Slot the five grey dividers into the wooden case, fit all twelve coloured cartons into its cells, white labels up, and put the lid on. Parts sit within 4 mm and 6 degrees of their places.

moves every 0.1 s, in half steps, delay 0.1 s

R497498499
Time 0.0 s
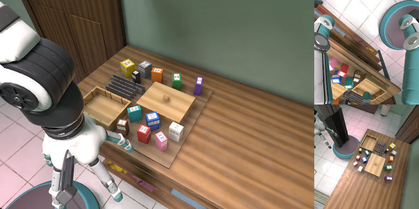C548 R470599297500600500426500567158t500410647i585472647m553573647r447573647l415472647e408456305

Ri502499499l498499499
Ri510497495l490497495
Ri519494489l481494489
Ri518494489l482494489
Ri516495489l484495489
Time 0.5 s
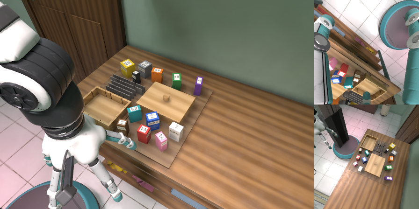C548 R470599297500600500426500567158t500410647i600467639m553573647r447573647l400467639e408456305

Ri512496490l488496490
hold
hold
Rt500496498i501500499m499499500r501499500l499500499
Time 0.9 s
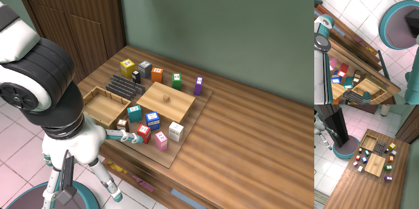C548 R470599297500600500426500567158t500410647i612464629m553573647r447573647l388464629e408456305

Rt500502499m497496501r503496501
Rt500507502m491487504r509487504
Rt500524507m491487504r509487504
Rt500524507m491487504r509487504
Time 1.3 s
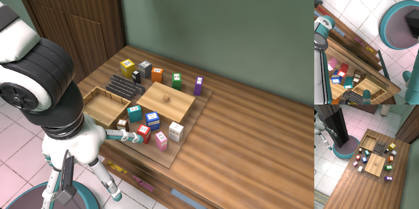C548 R470599297500600500426500567143t500417648i612464629m546563650r454563650l388464629e408456305

Rt500524505m491487503r509487503
Rt500525502m491487502r509487502
Rt500525500m491487501r509487501
Rt500524498m491487500r509487500
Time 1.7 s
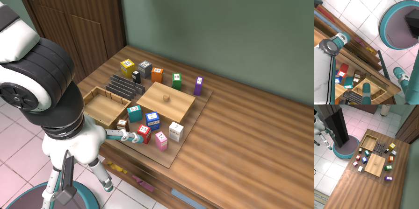C548 R470599297500600500426500567098t500450654i612464629m536549653r464549653l388464629e408456305

Rt500522497m491488499r509488499
Rt500519497m491489499r509489499
Rt500517497m492490499r508490499
Rt500517496m493491500r507491500
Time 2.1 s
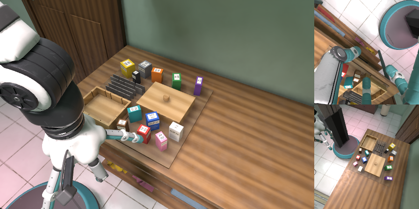C548 R470599297500600500426500567059t500475650i612464629m526535652r474535652l388464629e408456305

Rt500513496m494492499r506492499
Rm494492499r506492499
Rt500503499m494491498r506491498
R497498499m494492498r506492498
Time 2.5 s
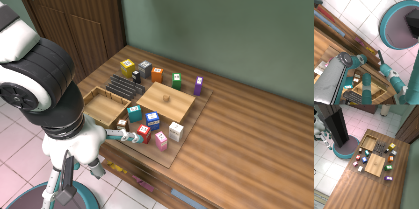C548 R470599297500600500426500567035t500488646i612464629m519526651r481526651l388464629e408456305

Rm494492498r506492498
Rm494492498r506492498
Rm494492498r506492498
Rm495493498r505493498
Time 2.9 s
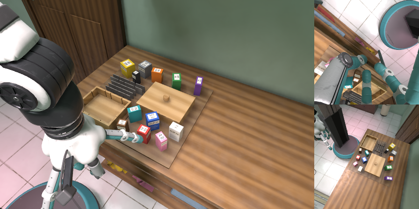C548 R470599297500600500426500567019t500488647i612464629m512517648r488517648l388464629e408456305

B501498500
Rm498497499r502497499 B504491500
B509480500
B514469500
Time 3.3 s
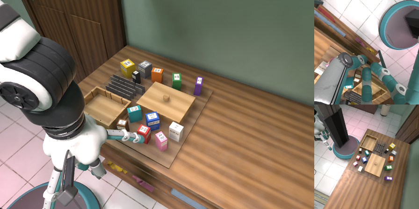C548 R473598296500600500426500567012t500488647i612464629m509512647r491512647l388464629e412456303

B518461500
B522453500
B525447500
B526443500
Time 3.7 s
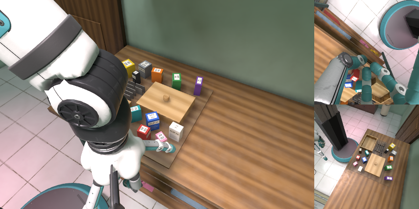C548 R495599290500600500426500567011t500488647i612464629m508512647r492512647l388464629e433456297

B527441500
B527441500
B527442500
B526445500
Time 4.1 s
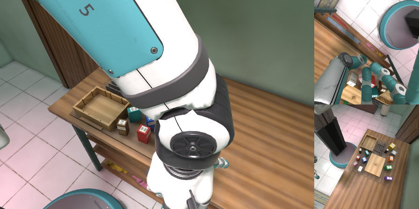C548 R522599281500600500426500567011t500488647i612464629m508512647r492512647l388464629e460456288

B523449500
B520456500
B516464500
B512474500
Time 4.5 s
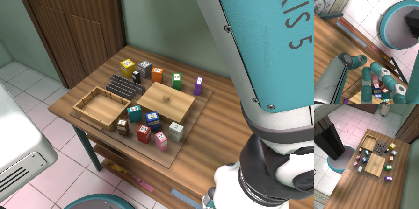C548 R543599274500600500426500567011t500488647i612464629m508512647r492512647l388464629e480456282

R494496502 B508484500
B504493500
hold
hold
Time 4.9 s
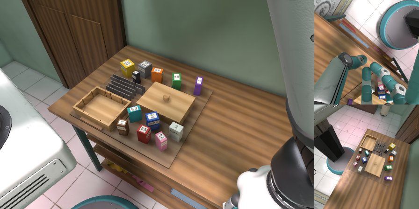C548 R547599273500600500426500567011t500488647i612464629m508512647r492512647l388464629e485456280

hold
hold
hold
hold
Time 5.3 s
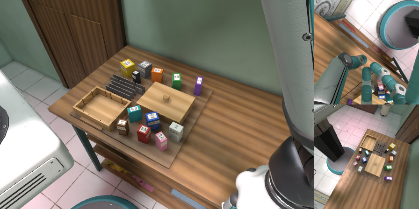C548 R547599273500600500426500567011t500488647i612464629m508512647r492512647l388464629e485456280

hold
hold
R497502499
R497512499e500512500
R497524499e498528501
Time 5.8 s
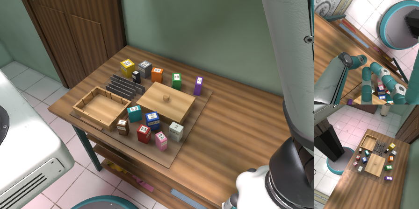C548 R547600273500600500426500567011t500488647i612464629m508512647r492512647l388464629e486457280

R498536501e498540501
R500546500e504546499
R500554500e509548499
R497548499e504544499
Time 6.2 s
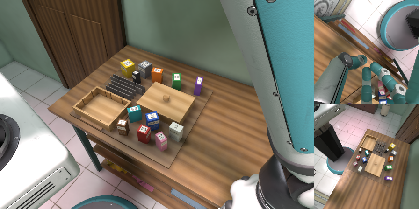C548 R547611273500600500426500567011t500488647i612464629m508512647r492512647l388464629e487467280

R497540499e500540500
R497536499e498538501
R498534501e497538499
R500534500e497538499
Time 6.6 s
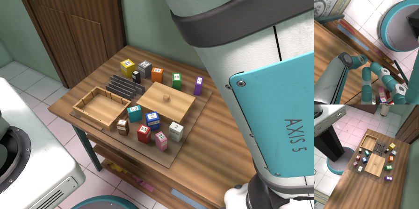C548 R547619273500600500426500567011t500488647i612464629m508512647r492512647l388464629e486475280

R499538498e500540500
R497540499e500542500
R497540499e500542500
R498538501e498540501
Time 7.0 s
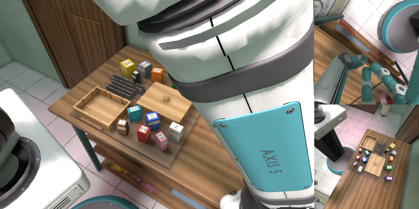C548 R547628273500600500426500567011t500488647i612464629m508512647r492512647l388464629e486484280

R498534501e496538501
R497524499e491532501
R499510498e493518500
hold
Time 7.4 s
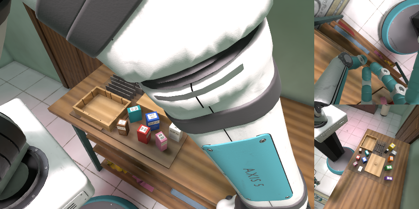C548 R547634273500600500426500567011t500488647i612464629m508512647r492512647l388464629e485491280

hold
hold
hold
R493486512500498500500
